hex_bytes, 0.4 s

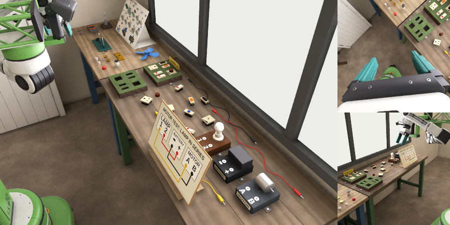R -542 586 1325, -1 89 45, 100 5 -7, 94. Base. Camera 1060, -2 64 77, 100 3 0

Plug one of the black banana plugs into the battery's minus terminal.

800800800800800800000C205E9879
